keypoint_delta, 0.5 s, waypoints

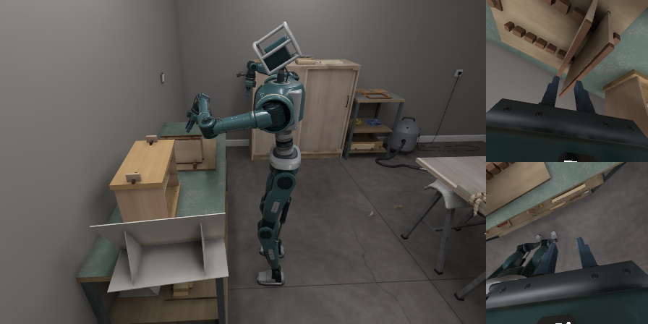R 32 507 1831, -14 99 2, 12 0 99, 38. L -328 599 1473, -51 86 2, 25 17 -95, 30. Base. Camera 840, 0 49 87, 100 0 0

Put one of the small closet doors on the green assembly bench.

L503516532467476485484490489 B500500500
